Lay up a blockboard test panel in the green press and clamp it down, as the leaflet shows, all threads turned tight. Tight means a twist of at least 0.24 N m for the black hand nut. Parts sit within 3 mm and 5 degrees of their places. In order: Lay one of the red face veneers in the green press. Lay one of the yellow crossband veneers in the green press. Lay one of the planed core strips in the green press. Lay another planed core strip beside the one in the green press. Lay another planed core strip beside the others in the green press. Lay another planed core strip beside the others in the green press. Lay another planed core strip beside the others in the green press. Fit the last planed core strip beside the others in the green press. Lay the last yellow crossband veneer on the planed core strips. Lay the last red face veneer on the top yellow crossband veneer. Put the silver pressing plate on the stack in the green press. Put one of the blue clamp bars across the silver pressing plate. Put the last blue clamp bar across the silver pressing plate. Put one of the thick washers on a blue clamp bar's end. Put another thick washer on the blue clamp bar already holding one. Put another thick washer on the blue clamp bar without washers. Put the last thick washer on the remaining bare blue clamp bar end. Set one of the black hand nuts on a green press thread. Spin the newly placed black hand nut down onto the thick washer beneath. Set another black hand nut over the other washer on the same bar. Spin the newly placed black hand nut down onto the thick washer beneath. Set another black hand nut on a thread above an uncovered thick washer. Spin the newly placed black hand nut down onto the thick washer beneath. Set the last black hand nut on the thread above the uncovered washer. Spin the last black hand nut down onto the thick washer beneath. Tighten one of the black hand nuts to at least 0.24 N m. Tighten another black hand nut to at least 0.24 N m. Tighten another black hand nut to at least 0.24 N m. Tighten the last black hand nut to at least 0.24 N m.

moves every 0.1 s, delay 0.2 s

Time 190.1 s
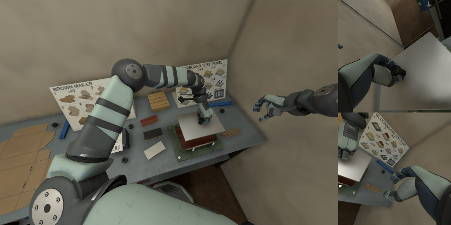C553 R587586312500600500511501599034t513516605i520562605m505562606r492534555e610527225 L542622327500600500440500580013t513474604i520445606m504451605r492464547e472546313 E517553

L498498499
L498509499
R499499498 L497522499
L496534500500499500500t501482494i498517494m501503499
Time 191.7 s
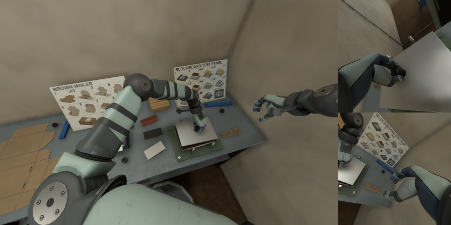C553 R587586312500600500511501599034t513516605i520562605m505562606r492534555e610527225 L541644327501600500439500580013t512474604i521446606m505451605r492464547e475558316 E517553

hold
hold
L499503499498497497500
L499509499497494494500
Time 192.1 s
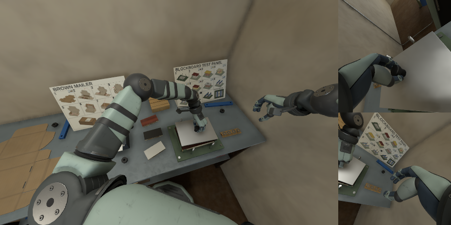C553 R587586312500600500511500599034t513516605i520562605m505562606r492534555e610527225 L541644327501600500439500580013t512474604i521446606m505451605r492464547e475558316 E517553

L498509498497496496500
L498506498
L499506498
L500508498t503486496i497513496m500502499
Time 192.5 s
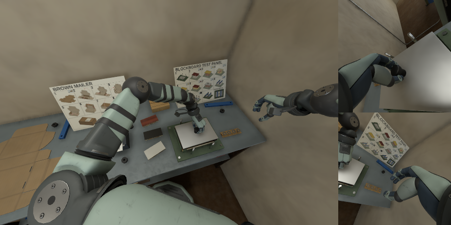C553 R587586312500600500511501599034t513516605i520562605m505562606r492534555e610527225 L541648327506600496435506576013t512474604i521446606m505451605r492464547e472563317 E517553

L499504499501499499500t501495499i499504499m500501500
Lt500501500i500499500m500499500
L498500499500500500500
Li500499500m500499500
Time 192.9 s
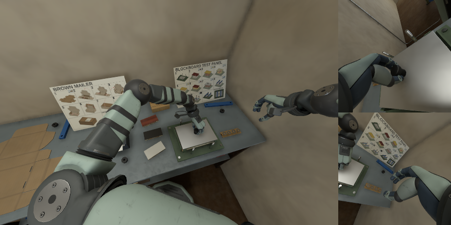C553 R587586312500600500511500599034t513516605i520562605m505562606r492534555e610527225 L541651327507600497435507576014t512475605i521445606m505451605r492464547e473565318 E517553

Lt501500500m500498500
Lt500503500i500497500m500496500
Lt500507500i500494499m500490500r500501502
Lt500510500i499493499m500489500r500501504
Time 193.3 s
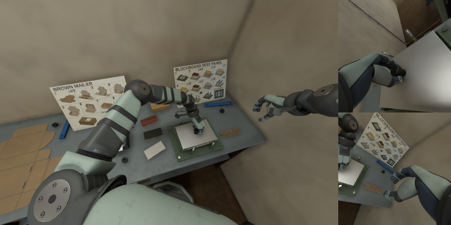C553 R587587312500600500511500599034t513516605i520562605m505562606r492534555e610527225 L542652327507600497435507576018t512476605i521444606m505449605r492464547e473565318 E517553

Lt500510500i499492499m500488500r500501505
Lt500506500r500501505
Lr500501504
Lr500501503
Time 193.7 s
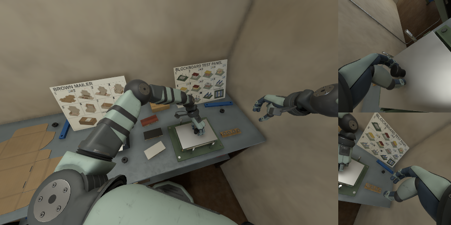C553 R587586312500600500511500599034t513516605i520562605m505562606r492534555e610527225 L541652327506600497435507576038t512486605i520435605m505436605r492465551e473565318 E517553

hold
Lr500500501
Lr500500501
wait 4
L499499499
hold
hold
L499489499
L497479500500498500500
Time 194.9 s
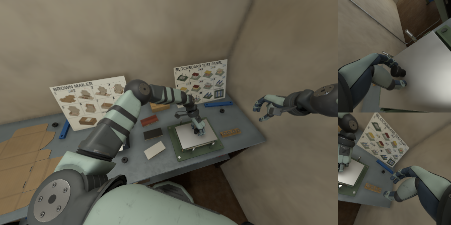C553 R587586312500600500511500599034t513516605i520562605m505562606r492534555e610527225 L542652327506600497435507576042t512488605i520433605m505433605r492466556e473565318 E517553

L488476503499494500500
L478479506499489499500
L465485512499483498500e454491507
L456491515498479498500
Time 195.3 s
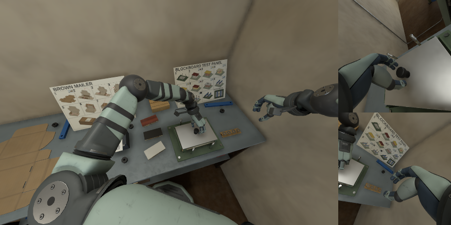C553 R587587312500600500511500599034t513516605i520562605m505562606r492534555e610527225 L539645328506600496432507573042t512488605i520433605m505433605r492466556e469560318 E517553

L452496516497476498500
L452499516498474497500
L453500516498473497500
L453500515498473497500
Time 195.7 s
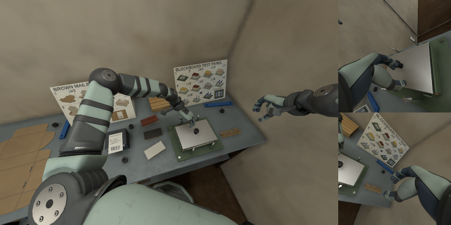C553 R587587312500600500511500599034t513516605i520562605m505562606r492534555e611527225 L523640334510599496413511548042t512488605i520433605m505433605r492466556e446556320 E517553

L453501515499474497500
L453500516499475497500
L457500514499479497500e461510481
L464500512500484498500e470508483
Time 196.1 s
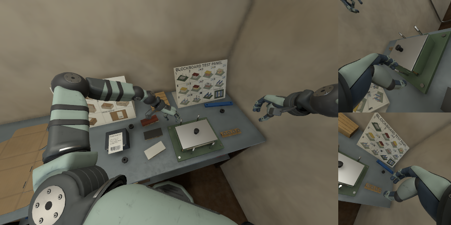C553 R587587312500600500511500599034t513516605i520562605m505562606r492534555e611527225 L502641342516599500402516509042t512488605i520433605m505433605r492466556e421557314 E517553

L475500508500490499500e483504489
L485500504500495500500e491503494
L493500502500498500500
L496499501500499500500
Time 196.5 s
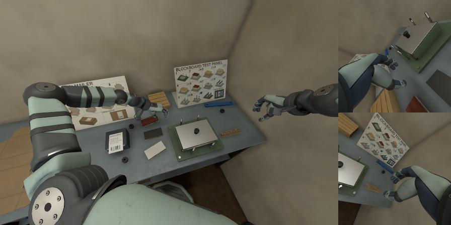C553 R587586312500600500511500599034t513516605i520562605m505562606r492534555e611527226 L488641347519598503403519484042t512488605i520433605m505433605r492466556e407560306 E517553

hold
hold
hold
hold
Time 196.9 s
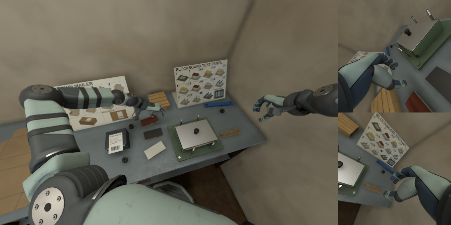C553 R587587312500600499511501599034t513516605i520562605m505562606r492534555e611527226 L484641348519598503404519481042t512488605i520433605m505433605r492466556e405561305 E517553

hold
L501499499
hold
L501500499
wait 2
